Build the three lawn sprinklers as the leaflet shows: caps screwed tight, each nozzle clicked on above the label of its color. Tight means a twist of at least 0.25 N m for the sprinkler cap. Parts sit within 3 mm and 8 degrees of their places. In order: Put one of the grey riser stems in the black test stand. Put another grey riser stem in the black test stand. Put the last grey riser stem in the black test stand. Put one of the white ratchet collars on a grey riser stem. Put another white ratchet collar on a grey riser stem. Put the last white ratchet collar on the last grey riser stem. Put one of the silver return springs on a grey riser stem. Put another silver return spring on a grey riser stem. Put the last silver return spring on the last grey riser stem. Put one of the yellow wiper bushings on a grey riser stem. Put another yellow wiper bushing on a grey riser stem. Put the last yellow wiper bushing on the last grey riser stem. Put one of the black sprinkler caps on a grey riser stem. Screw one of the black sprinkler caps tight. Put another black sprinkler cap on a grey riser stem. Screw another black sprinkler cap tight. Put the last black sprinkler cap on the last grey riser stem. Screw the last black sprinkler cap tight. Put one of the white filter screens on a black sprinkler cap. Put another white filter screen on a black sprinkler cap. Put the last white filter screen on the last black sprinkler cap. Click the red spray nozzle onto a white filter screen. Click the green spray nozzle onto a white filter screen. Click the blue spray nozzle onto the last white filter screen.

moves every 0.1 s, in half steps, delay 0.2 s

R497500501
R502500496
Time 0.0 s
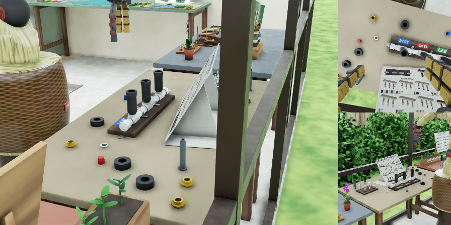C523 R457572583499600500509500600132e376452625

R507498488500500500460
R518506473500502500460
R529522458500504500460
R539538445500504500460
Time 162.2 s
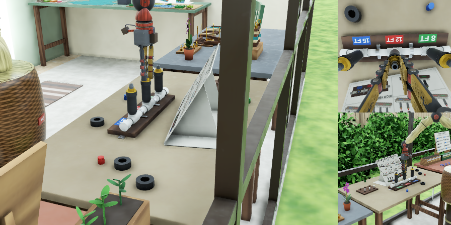C523 R476617624499600499535501594033e402476611

hold
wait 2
R498486499
R496468498
R492448503
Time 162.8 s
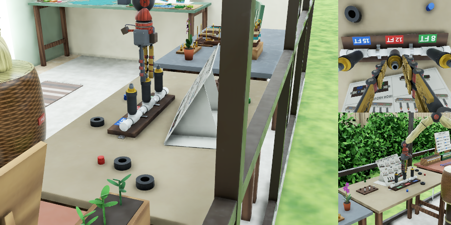C523 R476616624499600499535501594038e401475611

R481442505500500500530
R450460505
R418490498
R409526483
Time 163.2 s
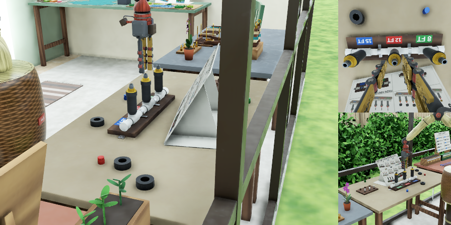C523 R473606625500600499535501594038e393469611

R416550466
R423566456
R428568454
R431572453500502500500
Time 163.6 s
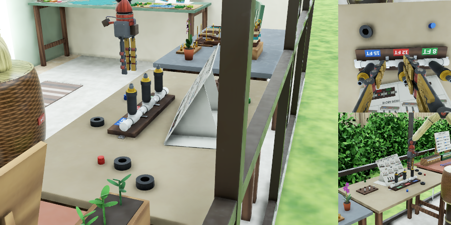C523 R455613620500600499535501594051e386467608

R434574452
R438576452
R441576455
R448568463
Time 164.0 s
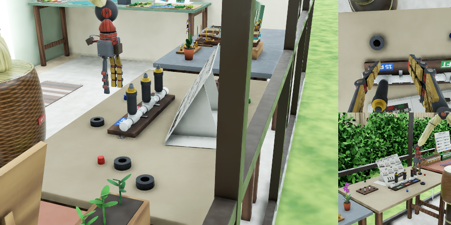C523 R439631609499600500536500593068e388471605

R461556470
R474540480
R484528487
R490514493
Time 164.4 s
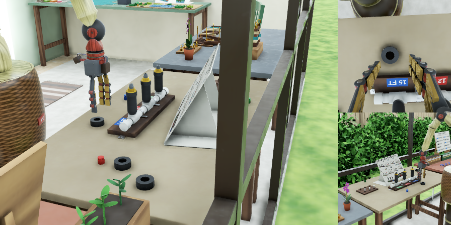C523 R431642603499600500536500593068e393477602

hold
hold
hold
R498512499
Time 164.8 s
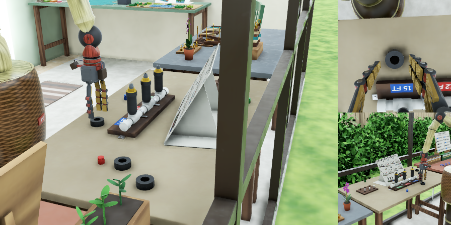C523 R430644602499600500536500593068e394478602

R498522499
R496528498
R498528499
R498528499
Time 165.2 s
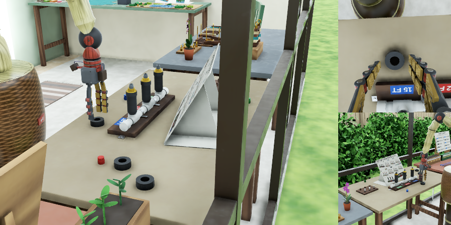C523 R430648602499600500536501593068e397480602

R498524499
R498518499
R498512499
hold
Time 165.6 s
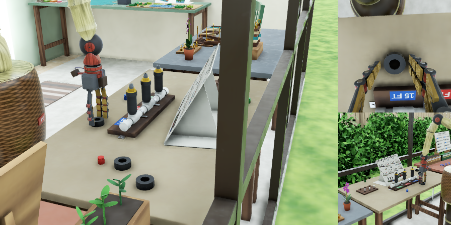C523 R430653602499600500536501593068e400484602

hold
R498500499500500500474
hold
hold
hold
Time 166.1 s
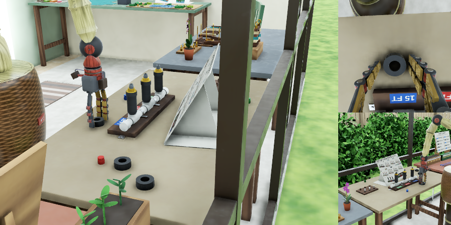C523 R430654602499600500536501593068e401485602

hold
hold
hold
hold
hold
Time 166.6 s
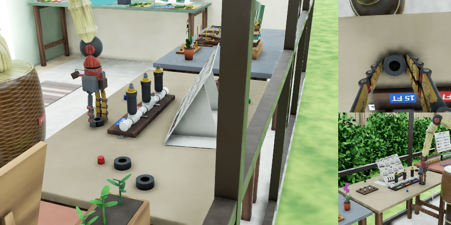C523 R430654602499600500536501593051e401485602

hold
hold
hold
hold
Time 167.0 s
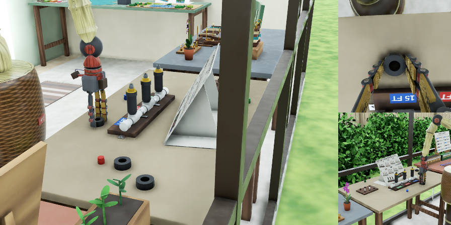C523 R430654602499600500536501593050e401485602

hold
R501490503
R505476509500498500500
R514464523500494500490
R523456538500490500500
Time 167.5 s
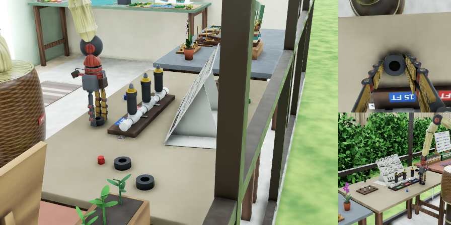C523 R431650604499600500535501594050e399483602

R534448552500486500500
R541442561502484501500
R547440564502484501500
R550440565502482501500
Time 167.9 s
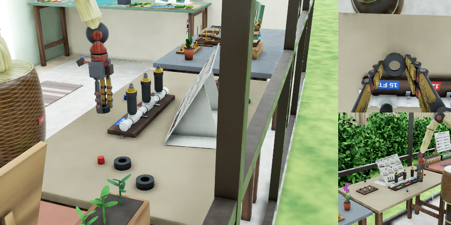C523 R437640614499600499526501596050e394476608

R551442563502480501500
R553444560502478501500
R556444557502478501500
R559444556503478499500
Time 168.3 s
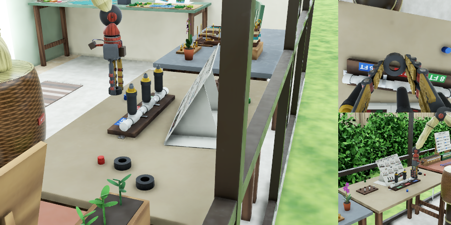C523 R449627627499600499512501599049e391472614

R564446554501478498500
R565448552500476500500
R568448549500478500500
R571452548503478499500
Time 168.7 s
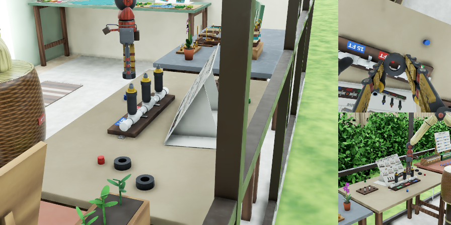C523 R463615639499600499495501600049e393472618

R574456545503480499500
R576462541501480498500
R569478536501482498500
R555496530501484498500
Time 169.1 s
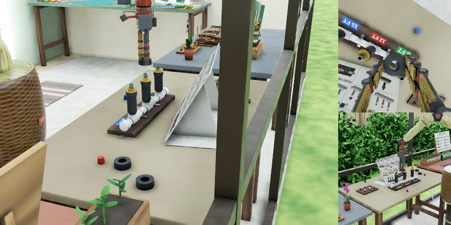C523 R479606649499600499479501598049e400475622

R533510519501486498500
R514518508501488498500
R502514501
hold
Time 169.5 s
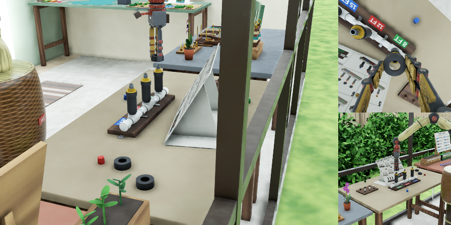C523 R488607654499600499468500595049e406480625

hold
hold
R499506497500452500500
R498512499500402500500
R498516499500384500500
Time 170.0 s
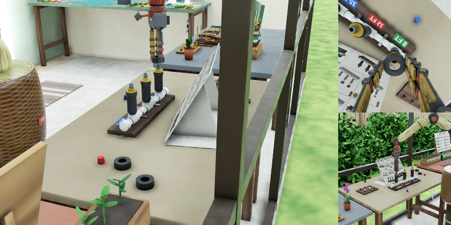C523 R488607654499600499464500593049e406480625

R496516498500386500500
R496516498500386500500
R496516498501386498500
R496514498501384498500
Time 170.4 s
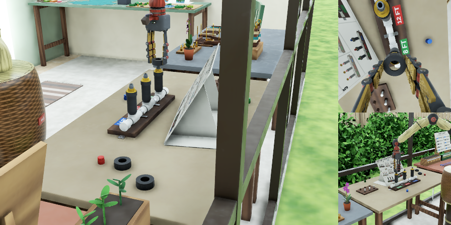C523 R488611654499600499406499535050e408482626

R497514497500384500500
R497514497500384500500
R499516497500392500500
R498514499501434498500
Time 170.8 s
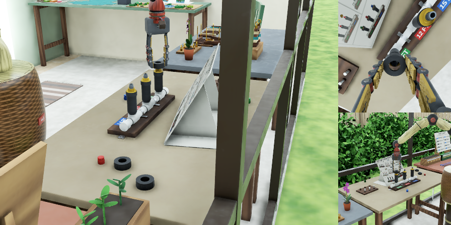C523 R488614654499600499413499451049e409483626

R498512499501476498500
R496508498
R497508497
R497508497
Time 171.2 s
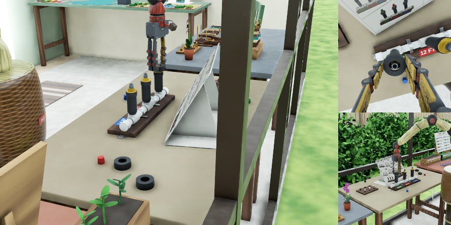C523 R488617654500600500440499420049e409484626

R499508497500500500500
R498506499
R498506499
hold
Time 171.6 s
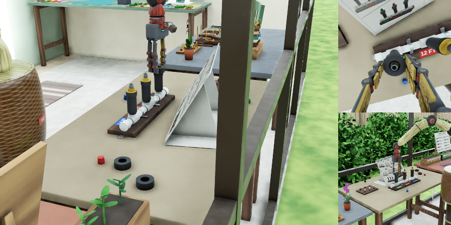C523 R488619654499600500440499420049e410485626

R499504497
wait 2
R499502497500548500500
R499502497500596500500
R499502497500616500500
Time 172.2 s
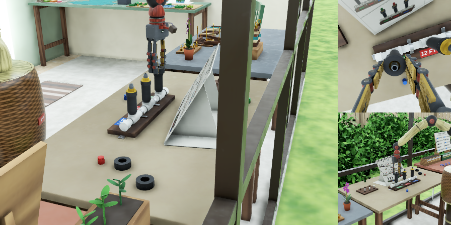C523 R488619654499600500437499423049e410485627

R499502497500616500500
R499500497500618500500
R499500497500618500500
R499500497500616500500
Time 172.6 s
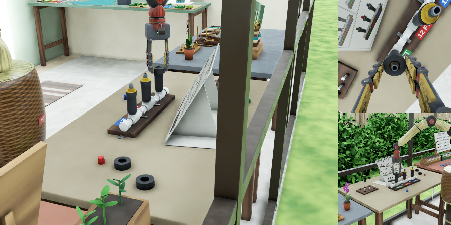C523 R488619654499600499400499507049e410485627

R499500497500616500500
R499500497500616500500
R499500497500616500500
R499500497501616498500
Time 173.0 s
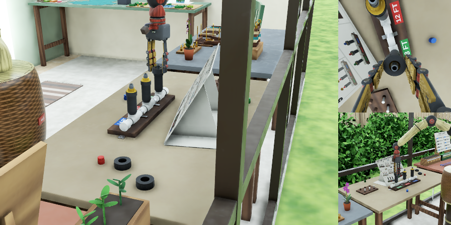C523 R488619654499600499441500581049e411485627

R499500497501618498500
R499500497500618500500
R499500497500616500500
R499500497501616498500
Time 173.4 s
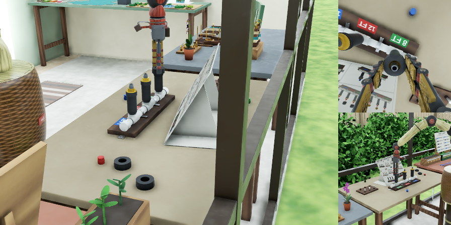C523 R488619654499600499514501599049e411485627

R499500497501616498500
R499500497500616500500
R499500497500616500500
R499502497501616498500
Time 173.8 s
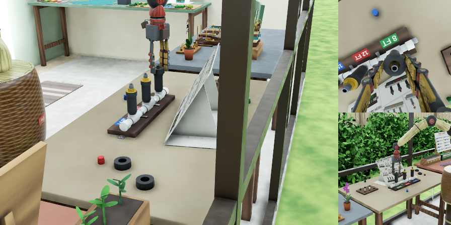C523 R488619654499600500590501544049e411485626

R499502497500616500500
R499502497500616500500
R499502497500608500513
R499500497500568500500
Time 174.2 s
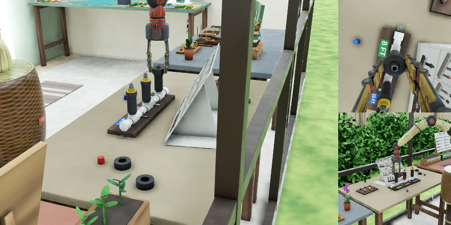C523 R488619654499600500592501460049e411485626

R499500497498524499500
hold
R499500497500500500500
hold
